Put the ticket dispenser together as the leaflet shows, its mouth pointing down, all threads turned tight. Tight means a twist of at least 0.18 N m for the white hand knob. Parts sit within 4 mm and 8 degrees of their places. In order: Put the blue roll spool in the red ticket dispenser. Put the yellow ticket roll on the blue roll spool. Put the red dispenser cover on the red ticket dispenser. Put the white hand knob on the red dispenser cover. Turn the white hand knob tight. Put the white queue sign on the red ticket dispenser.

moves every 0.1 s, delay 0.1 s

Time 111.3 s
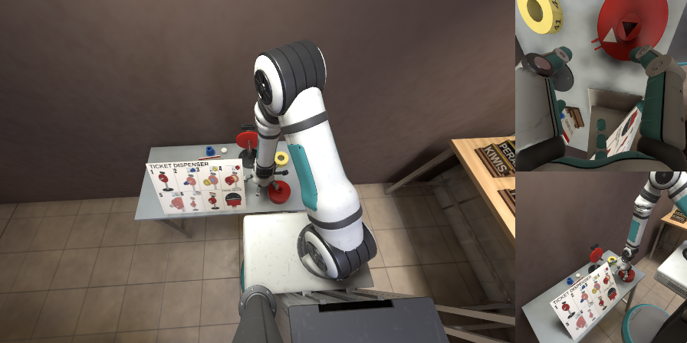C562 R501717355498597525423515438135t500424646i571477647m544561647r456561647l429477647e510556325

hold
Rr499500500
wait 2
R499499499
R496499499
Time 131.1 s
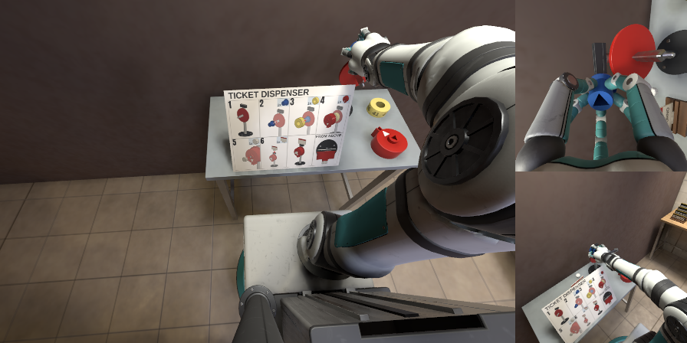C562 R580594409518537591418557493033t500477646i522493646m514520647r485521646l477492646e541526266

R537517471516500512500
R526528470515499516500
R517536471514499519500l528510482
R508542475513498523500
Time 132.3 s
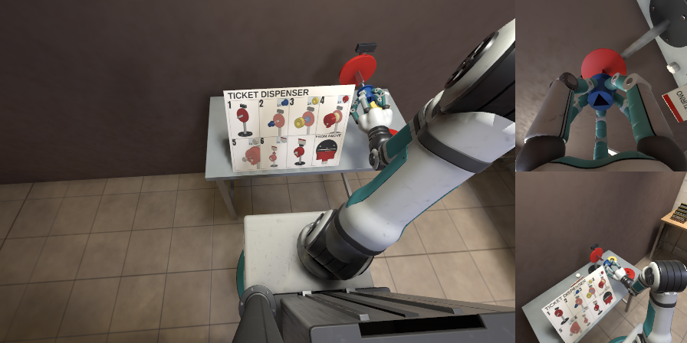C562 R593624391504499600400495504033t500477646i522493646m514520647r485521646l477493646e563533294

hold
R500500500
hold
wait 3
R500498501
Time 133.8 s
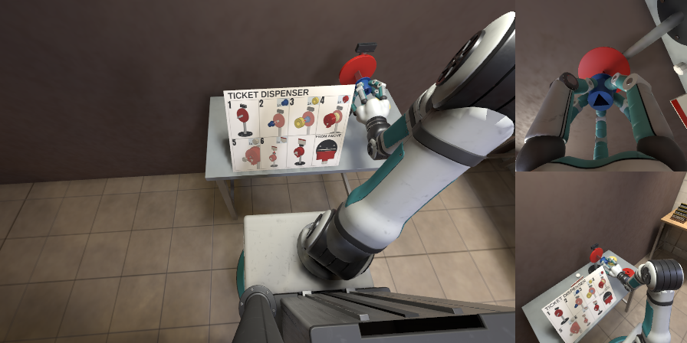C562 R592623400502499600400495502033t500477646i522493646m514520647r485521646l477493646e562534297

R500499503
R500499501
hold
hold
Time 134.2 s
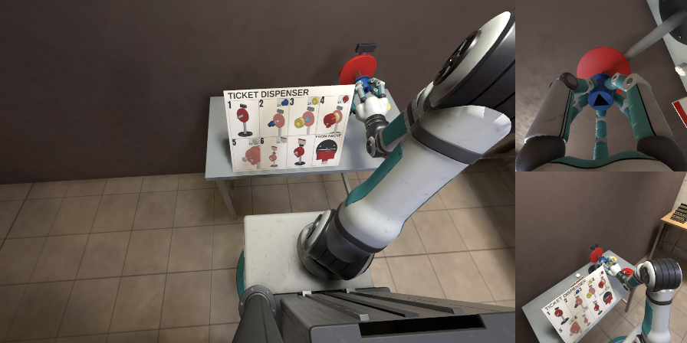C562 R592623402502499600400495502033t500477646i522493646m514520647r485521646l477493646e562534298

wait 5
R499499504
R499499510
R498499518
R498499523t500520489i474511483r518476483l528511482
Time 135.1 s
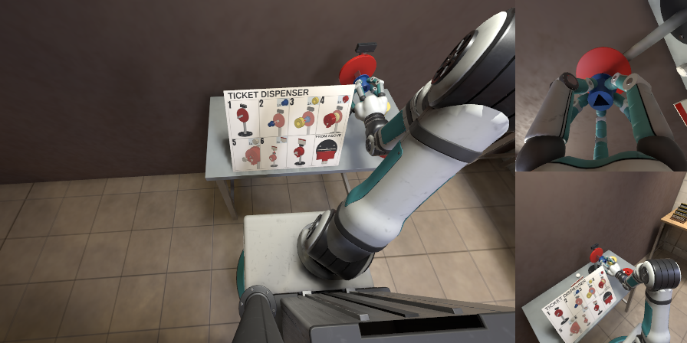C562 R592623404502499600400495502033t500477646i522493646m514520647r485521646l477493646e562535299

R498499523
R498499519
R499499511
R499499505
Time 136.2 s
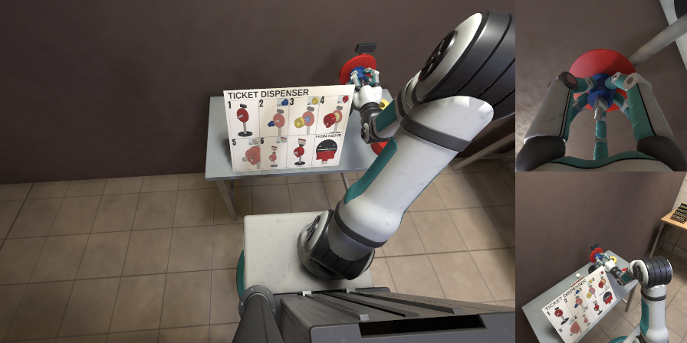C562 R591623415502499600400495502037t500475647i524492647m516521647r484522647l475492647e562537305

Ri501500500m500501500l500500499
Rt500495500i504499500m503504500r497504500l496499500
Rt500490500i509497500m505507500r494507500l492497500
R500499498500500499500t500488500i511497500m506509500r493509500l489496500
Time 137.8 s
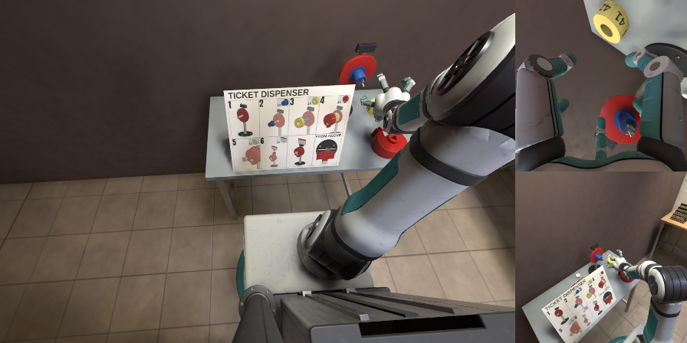C562 R616630400532544584413479545122t500431647i565479647m540555647r459557647l435479647e555530288

R525514517478511506500l499500500
R521515518478510508500
R520515518478510509500
R518514518480508510500
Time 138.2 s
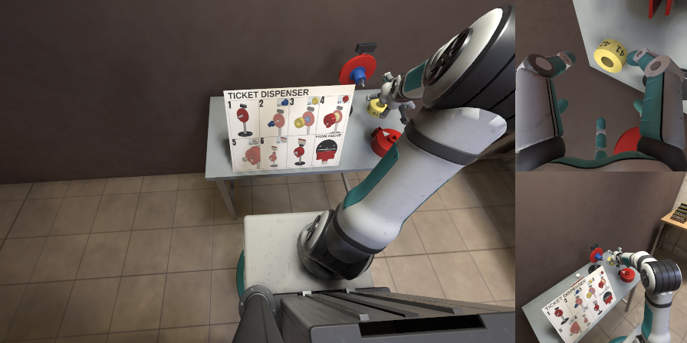C562 R627638409538574555425490565123t500430647i566479647m541556647r459557647l434479647e561535301

R515513518482508511500
R512512517483507512500
R511511516485506513500
R510509515487506513500
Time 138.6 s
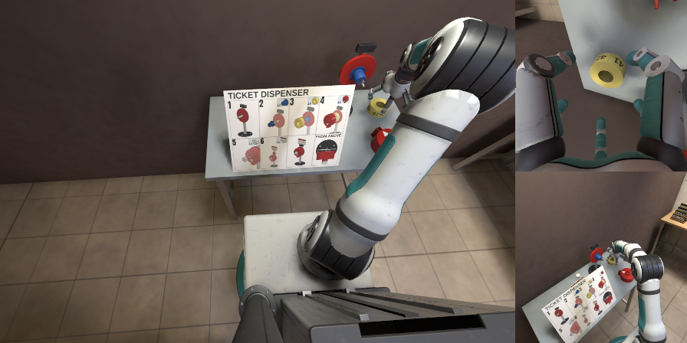C562 R632644415529590533433495574123t500430647i566479647m541556647r459557647l434479647e567543312

R508508514489506513500
R506508513491505513500
R505507511492505512500
R503505509493504511500
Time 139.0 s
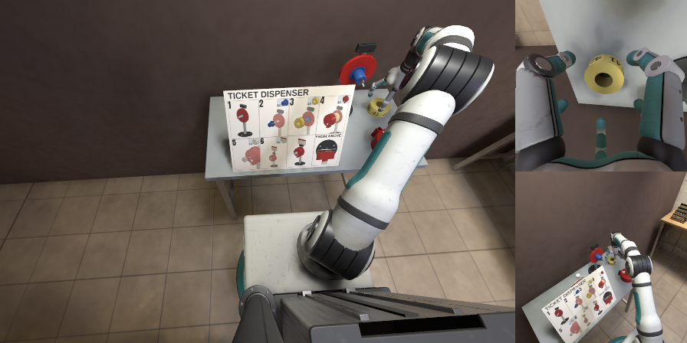C562 R635649421510599514441495581123t500430647i566479647m541556647r459557647l434479647e577562328

R501504506495503509500
R500503503497502507500
R500501501498501504500
hold
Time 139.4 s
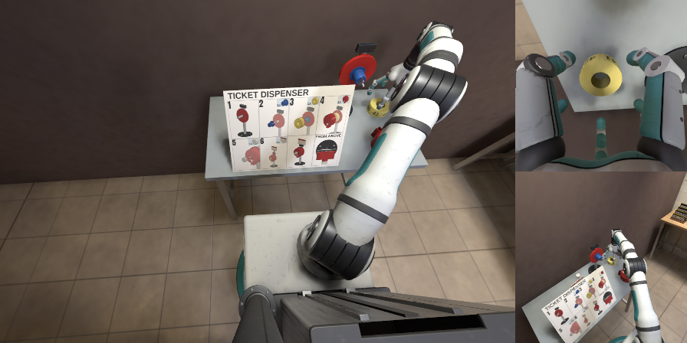C562 R635651423500600508444494583123t500430647i566479647m541556647r459557647l434479647e581571332

hold
hold
hold
R499504500t500502500i499500500l501500500
R500510500t500506500i496501500m498497500r502497500l504501500
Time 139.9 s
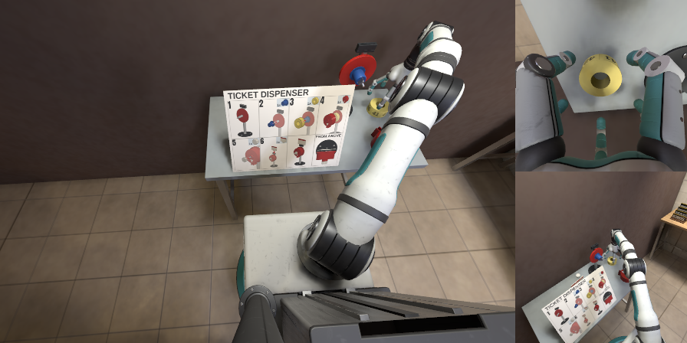C562 R635651423500600507444494583123t500430647i566479647m541556647r459557647l434479647e582573333

R500518501t500509500i492502500m496494500r504494500l507502500
R500523500t500510500i490503500m494492500r506491500l510503500
R499524500t500507500i489504500m494491500r506491500l511504500
R499520500t500505500i489504500m493491500r507491500l511504500
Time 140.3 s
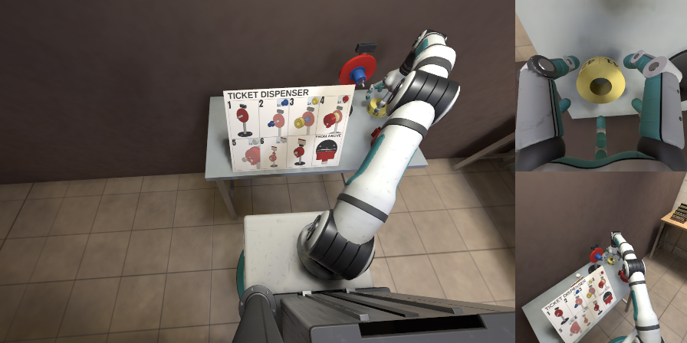C562 R635660424500600507444494583106t500441647i558481647m536550647r463550647l442481647e583577335

R499514499t500504500i489504500m493491500r507491500l511504500
R499508499t500505500i489503500m493491500r507491500l511503500
R500503499t500507500i495502500m497496500r503496500l505501500
Rt500509500i501500500r503496500l500500499
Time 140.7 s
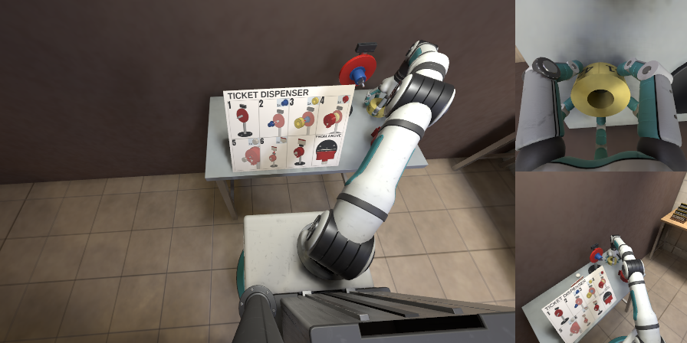C562 R635665424500600507444494583087t500445647i548485647m529540647r470541647l452485647e583578335

Rt500505500m500500499r500500499
Rt500504499i490503498m494492498r505493498l509503498
Rt500513497i476507494m486480494r513481494l523507495
R499499499t500523493i466511487m479471487r520472488l533510488
Rt500525493i464511486m478470486r521471487l535511487
Rm479471486
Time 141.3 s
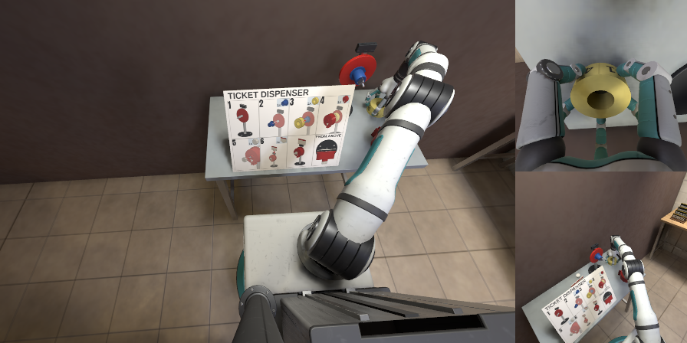C562 R635666424500600507444494583080t500451646i547485646m528539646r472538646l454485646e583578335

Rt500524493r521472487
R500495499
R500490499
R499484498501500499500
R498480497502499497500
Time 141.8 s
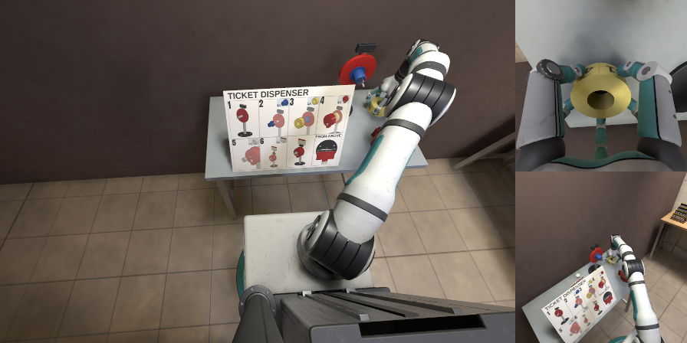C562 R635663424500600507444494583080t500451646i547485646m528538646r472538646l454485646e583578335

R497479495503498494500
R496480493504497491500
R494483490505495489500
R492485487506494488500
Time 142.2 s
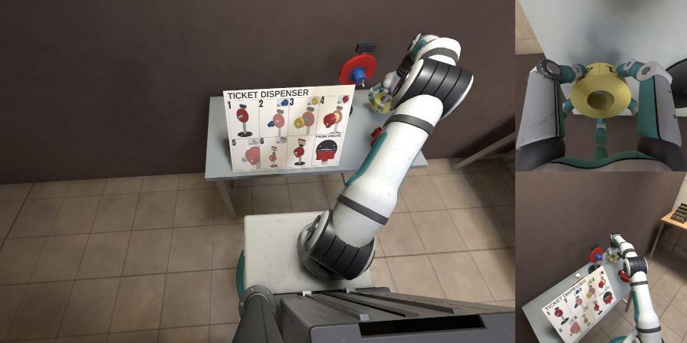C562 R634655421512598514440496580080t500451646i547485646m528538646r472538646l454485646e577563328

R491486485507493487500
R491485483508492486500
R490485481509491486500
R489485479510489487500
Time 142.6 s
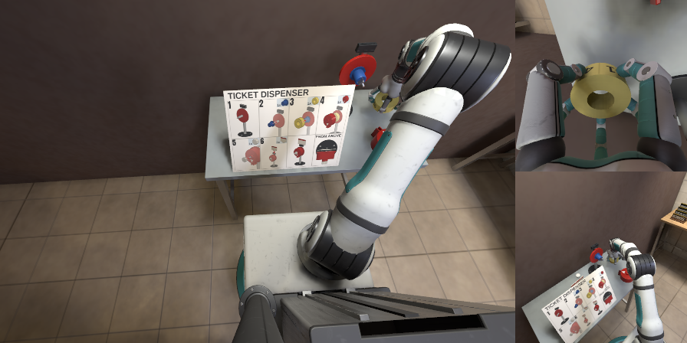C562 R631649415529591528430500572080t500451646i547485646m528538646r472538646l454485646e568547317

R489485478511488487500
R489484477512487486500
R486483475513485487500
R484483473515483487500
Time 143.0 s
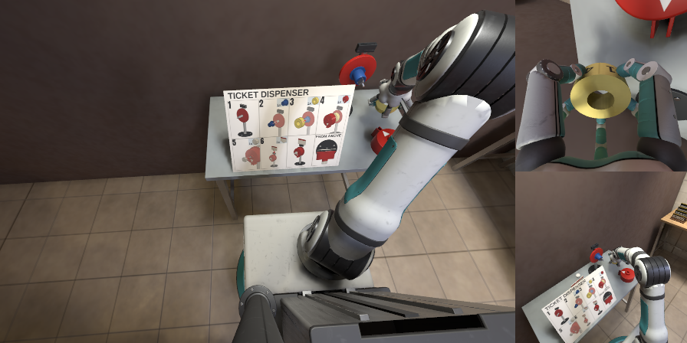C562 R627643407538579547419503559080t500451646i547485646m528538646r472538646l454485646e562538305

R483482473516482488500
R480482474516482489500
R476482475517481490500
R474482476518480491500
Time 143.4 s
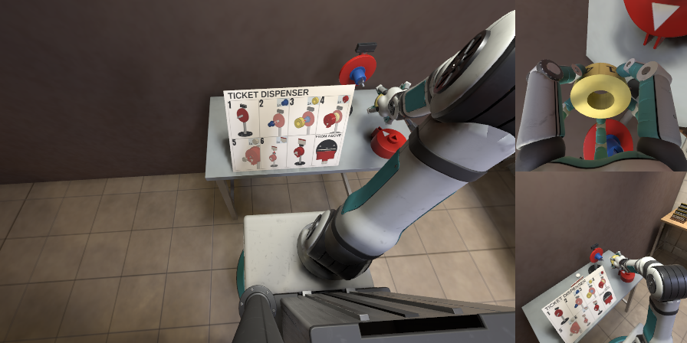C562 R619635397534558574407508536080t500451646i547485646m528538646r472538646l454485646e556530290

R472482479518480493500
R470482484518480495500t500524492i464510486r522473487l533512487
R468483494519479498500
R468485504519480501500
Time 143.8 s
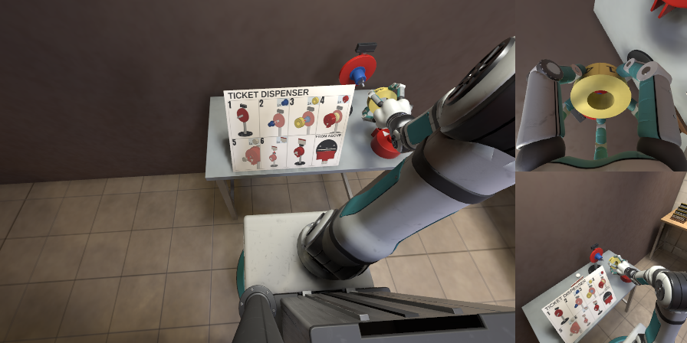C562 R605626389512533594401511509080t500451646i547485646m528538646r473538646l454485646e553528282

R473489515516483503500
R479492522513486504500
R486496525508491503500
R493499523504496502500
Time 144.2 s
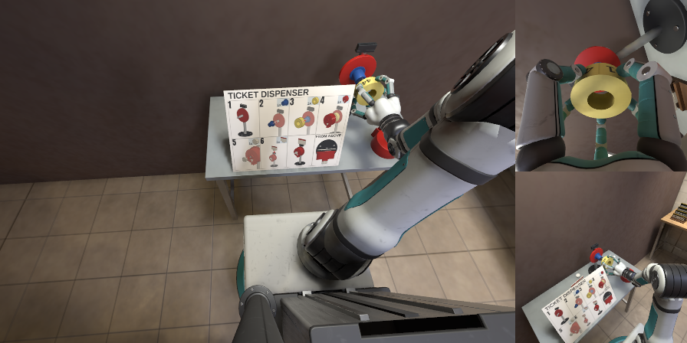C562 R593622396489512599401507488080t500451646i547485646m528538646r473539646l454486646e560531289

R497499516
R499499510
R500498505
R500499502
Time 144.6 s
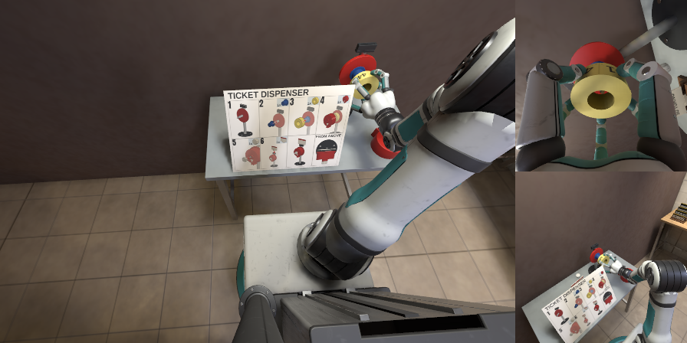C562 R592622403487509599401506486080t500451646i547485646m528538646r473539646l454486646e563533294

R500499501m479471487r521472487l534510488
hold
hold
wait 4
R500499501501500500500
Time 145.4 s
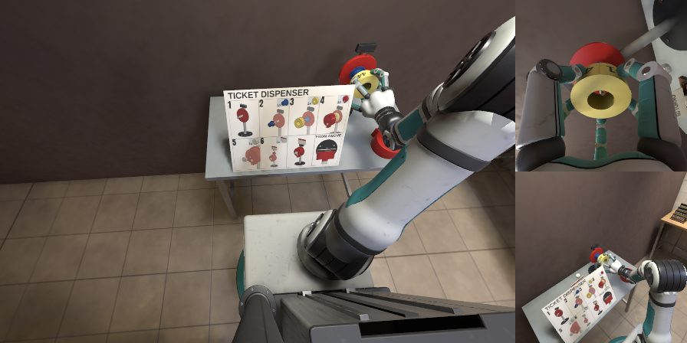C562 R592622403487509599401506486080t500451646i547485646m528538646r473538646l454485646e563533295

R500499504
R500499505
R499499504500500499500
R499499503
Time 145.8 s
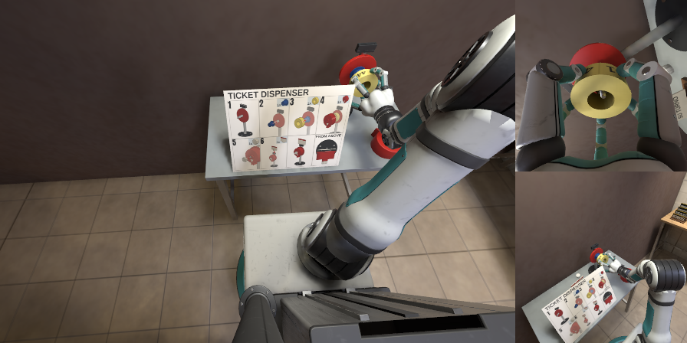C562 R592622405487509599401506486080t500451646i547485646m528538646r473538646l454485646e563534296

R500500501
R500501500
R500501500
R500500501
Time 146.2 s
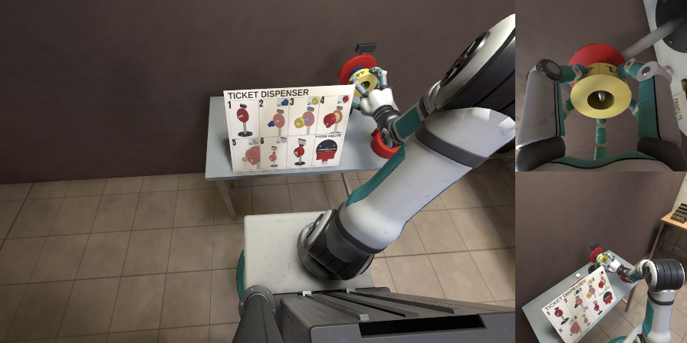C562 R591622406487509599401507486080t500451646i547485646m528538646r473538646l454485646e563534296

R500499502
hold
hold
hold
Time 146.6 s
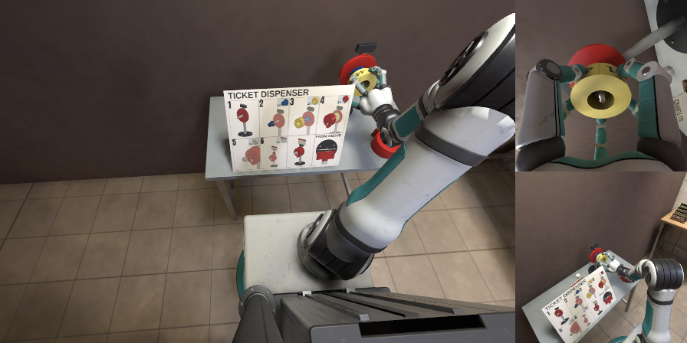C562 R591622407487509599401507486080t500451646i547485646m528538646r473538646l454485646e564534297

R500500501503500501500
R499501504506500501500
R499502510508500500500
R499501514508500500500
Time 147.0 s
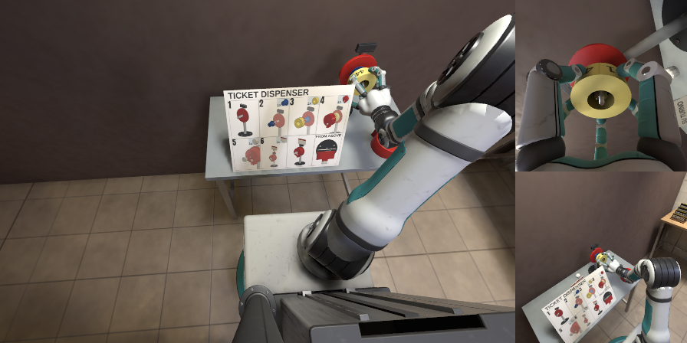C562 R591623409487503599401507486080t500451646i547485646m528538646r473538646l454485646e565536300

R499500515505500500500
R499500512502500500500
R499499507
R500499503
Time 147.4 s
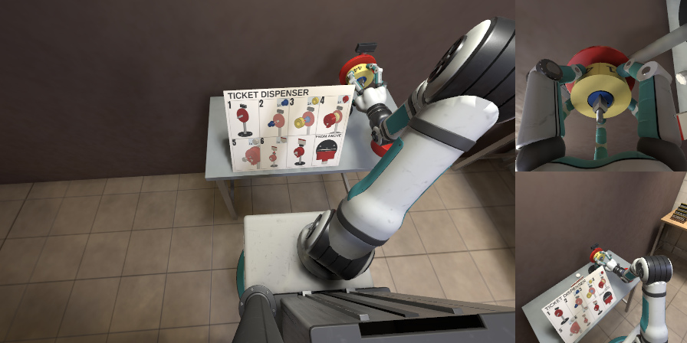C562 R591623415486497599401508487080t500451646i547485646m528538646r473538646l454485646e568540306

R500498501
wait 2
R500499500t500512497i481506495m488485495r511485495l518505496
R500499500500500501500t500501500i499500500m500500501r500499500l501500500
Rt500499500i501500500m501500500r500501500l499500500
Rm501500500
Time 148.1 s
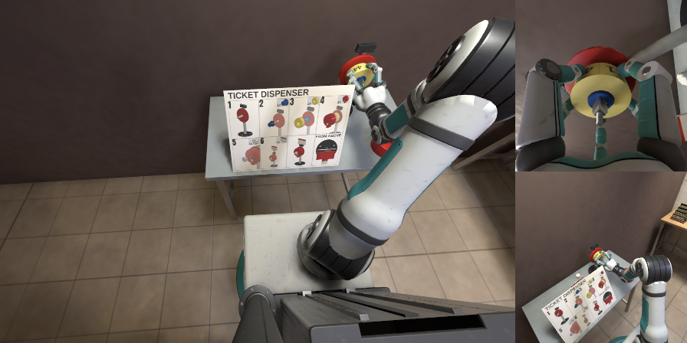C562 R591623415487497599401507487082t500450646i548485646m529539647r472539646l454485646e568540307

Rt500499500r500501500
Ri500499500m500500499l499500500
Rt500496500i504498500m502504500r497503500l496498500
Rt500491500i508497500m506509500r493508500l491497500
R500499498t500489500i511496500m507511500r492510500l489496500
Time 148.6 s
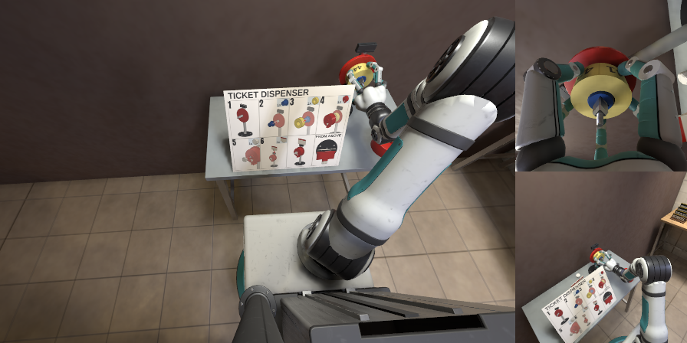C562 R591623416487497599401507487089t500446646i551484647m531542647r470542646l450484646e568540307

R500499495t500489500i510497500m507510500r492510500l489496500
R501499490500500499500t500490500i510497500m506509500r493509500l489496500
R502500484500500498500t500489500i510497500m506508500r493509500l489496500
R505502478497502496500t500489500i511496500m506509500r493509500l489497500
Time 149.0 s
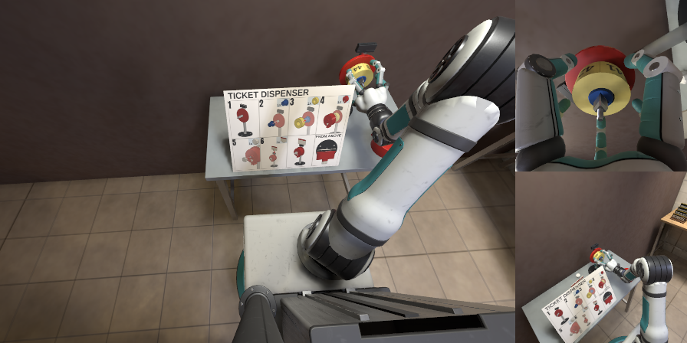C562 R591623412487497599401508487122t500430646i565479647m540556647r460555647l435479647e568539305

R509503475492505493500t500489500i511496500m507509500r493509500l489497500
R513506475487507488500t500489501i511496500m507509500r494509500l489497500
R517510477482509484500t500491501i510497500m506508500r494508500l490497500
R518512478478511484500t500495500
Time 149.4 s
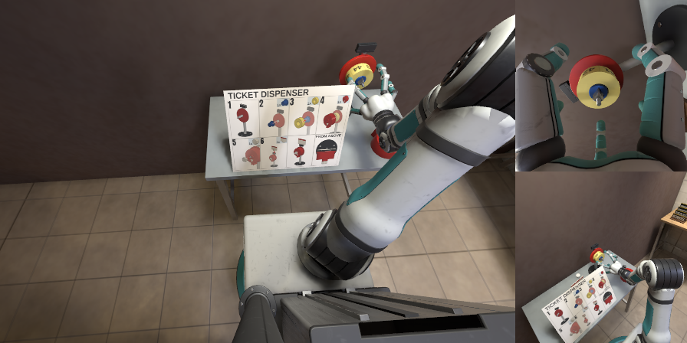C562 R596626403495513599402520493147t500417647i578475647m548566647r452566647l423475647e564535297

R518511478476513486500
R518510479476514490500
R518509481477516495500
R519508483478519501500
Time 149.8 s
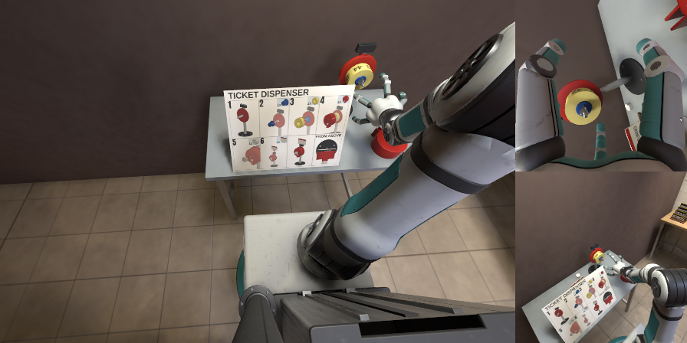C562 R605632394519544588407537501156t500414647i582473647m550569647r449569647l418474647e554529285

R519508484479521505500
R519508484481523509500
R520509484482524513500
R520510485484526516500
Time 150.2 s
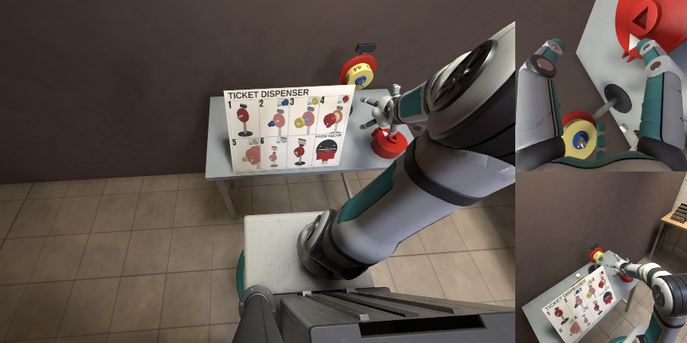C562 R614637386537570561407531521156t500414647i582473647m550569647r449569647l418474647e550527281

R521510486485527517500
R521510486486527517500
R519511487487526518500
R518512488488526519500
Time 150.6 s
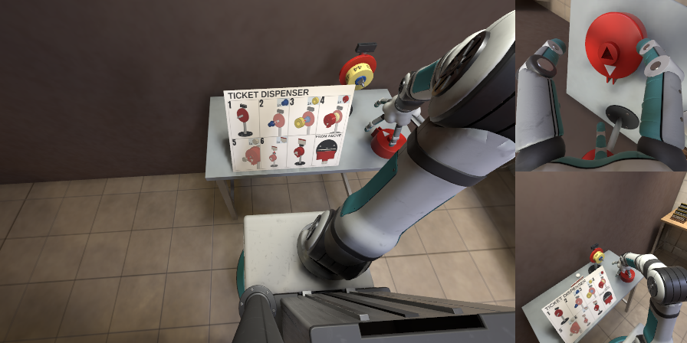C562 R623642379534589529416516551156t500414647i582473647m550569647r449569647l418474647e554529288

R517512488489525519500
R514511490490522517500
R511509492491519515500
R507506494493513511500
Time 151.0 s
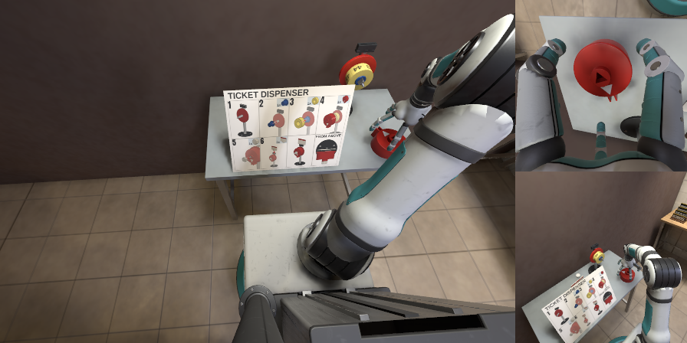C562 R628647374514599505436506577156t500414647i582473647m550569647r449569647l418474647e564535299

R504503496496508507500
R501501497
R500499498500501501500
R500499499
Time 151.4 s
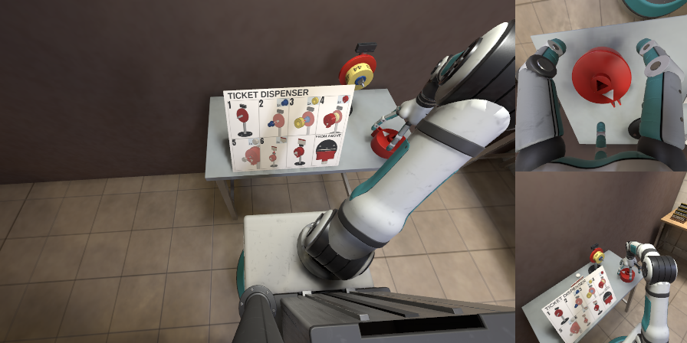C562 R630649372505600498444504583156t500414647i582473647m550569647r449569647l418474647e570539303

hold
hold
hold
R500504499t500504500i497501500m498498500r502498500l503501500
R500511499t500508500i494502500m496495500r504495500l506502500
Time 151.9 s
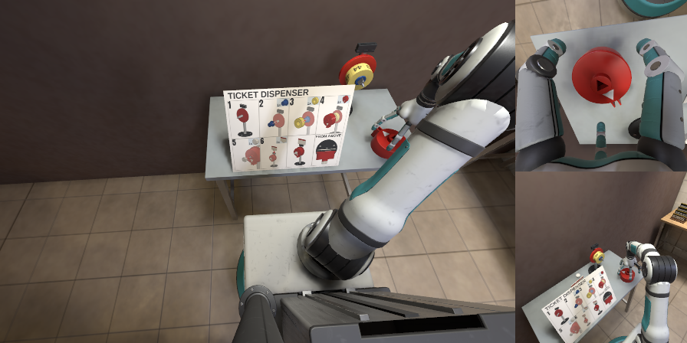C562 R630649372505600498444504583156t500414647i582473647m550569647r449569647l418474647e570539303

R500519498t500510500i491503500m495493500r506493500l509503500
R501523498t500509500i491503500m494492500r506492500l510503500
R501523499t500507500i490503500m494492500r506492500l510503500
R500520499t500505500i490503500m494491500r506491500l510503500
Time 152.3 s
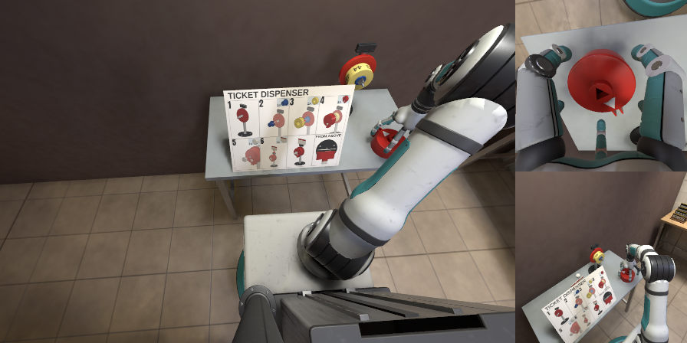C562 R630657372505600498444504583136t500425647i573476647m545562647r455562647l427477647e572542306

R499514499t500505500i490503500m494491500r506491500l511503500
R499509499t500505500i491503500m494492500r505492500l509503500
R500503499t500507500i501500500m498497500r502497500l504501500
Rt500508500m501502500r499501500l499500500
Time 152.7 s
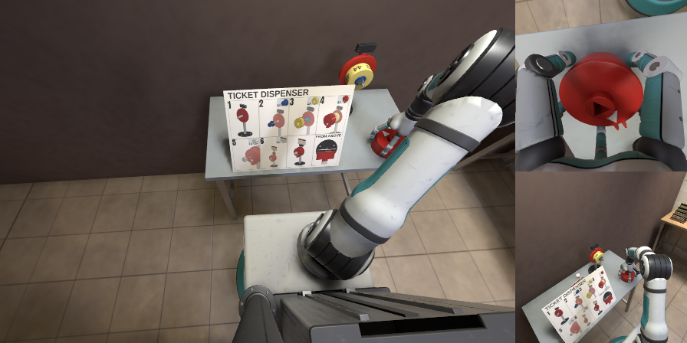C562 R630664372505600498444504583116t500432647i563479647m539553647r462553647l438480647e574544308

Rt500505500i485505499m491488499r509488499l515505499
Rt500516499i468510496m480473495r519474495l531510495
Rt500526497i458514491m473462489r527463489l543514490
Rm474464490r526465490l541514490
hold
Ri460516491
hold
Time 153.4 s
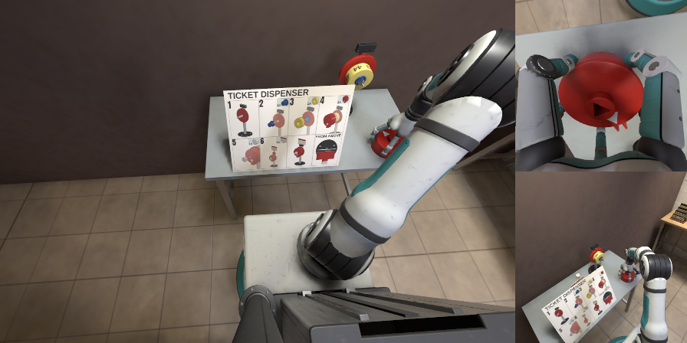C562 R631664372505600498444504583111t500435647i562479647m537552646r463550646l440480646e574544308

R499495499
R499491499500499499500
R499484500501497498500
R498480500503493496500
R497479500505487492500
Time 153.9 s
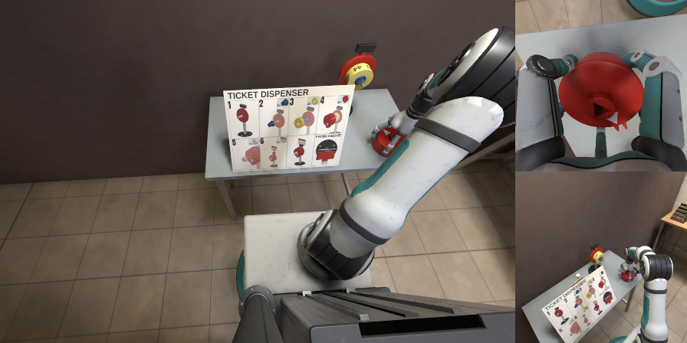C562 R630661372506600499443504582111t500435647i562479647m537552646r463550646l440480646e573542307

R496480501506481488500
R494482502507476485500i461517492m475465491r525467491l540515491
R492485503508474483500
R492487503508473483500
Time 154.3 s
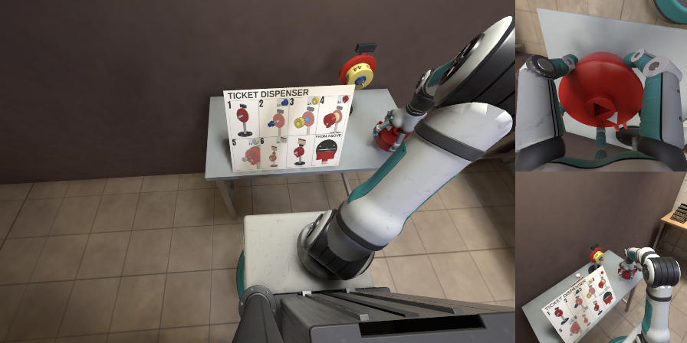C562 R629653374521597511424509564111t500435647i562479647m537552646r463550646l440480646e565536299

R491487503508472482500
R491487503508472482500
R490488503508473482500
R490488503508473481500
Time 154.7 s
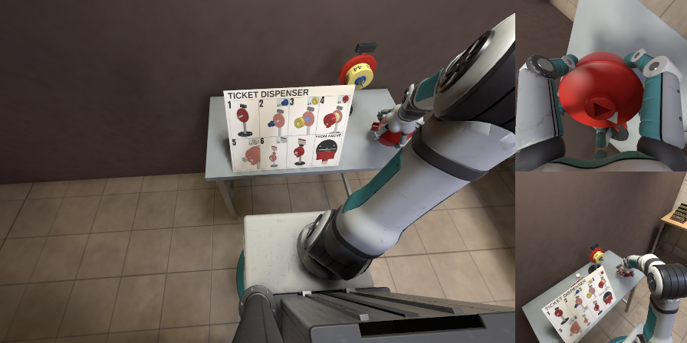C562 R626647376536586535408527530111t500435647i562479647m537552646r463551646l440480646e556530289

R489488503508473481500t500524498i462517492m475466491l539515491
R488487503508474481500
R487487504508474481500
R486487504509475480500
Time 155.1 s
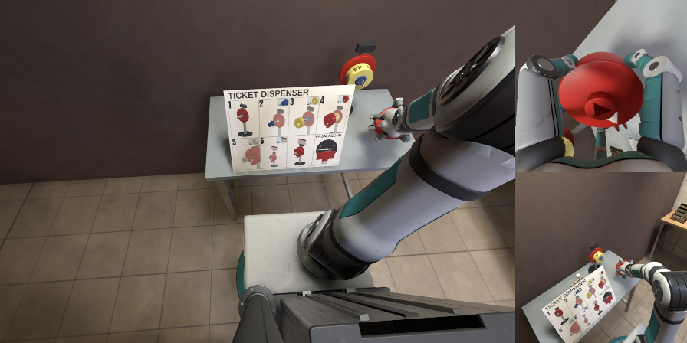C562 R621641378540569560414551497111t500435647i562479647m537552646r463551646l440480646e552528282

R485487504511475480500
R484486504512475480500
R483485505512476480500i462518492l538515491
R483484506514477479500
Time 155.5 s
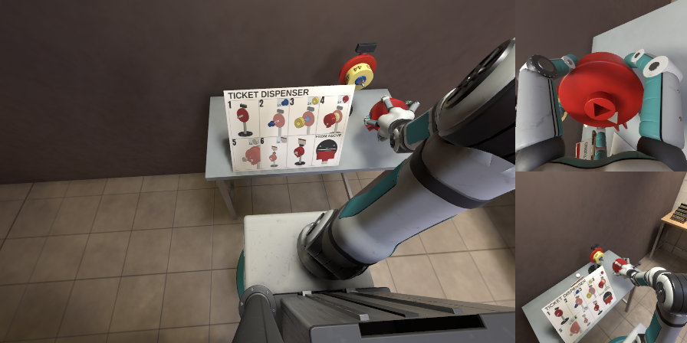C562 R614635381530548583439576478111t500435647i562479647m537552646r463551646l440480646e552528280

R483484507515478479500
R484485510516479479500
R484485513516480479500
R485488517516483479500i463518492m476467492r524467492
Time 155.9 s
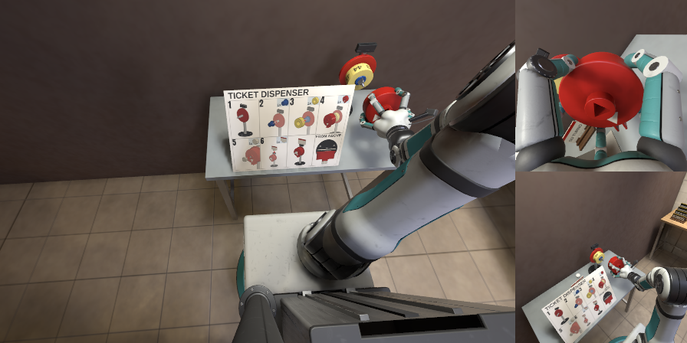C562 R605627386508518598479596484112t500436647i562480647m537552646r463551646l440480646e562531287

R485490520515486481500
R485494523512490486500
R485496523508493490500t500523498m476465491r525467491l538515491
R485498519504497495500
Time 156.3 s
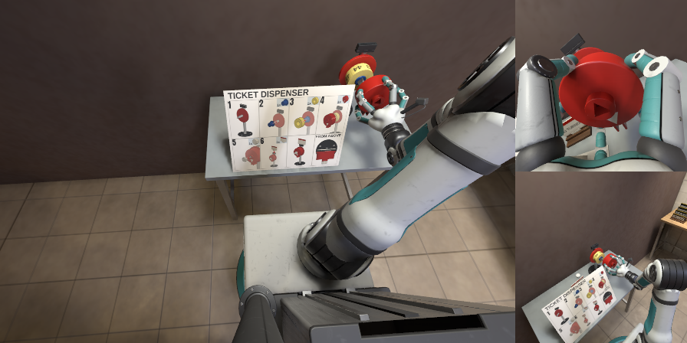C562 R599623394493500600504600500112t500436647i562480647m537552646r462551646l440481646e568535295

R486499515502499498500
R490499510
R493499506
R496499502
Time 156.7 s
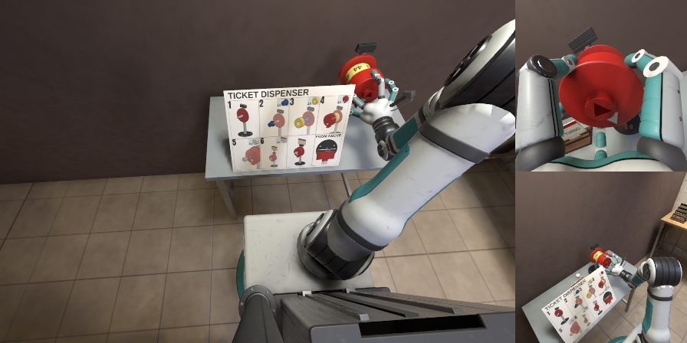C562 R593623401489496599509599505112t500436647i562480647m537552646r463551646l440481646e568537300

R498499501
R499499500
hold
hold
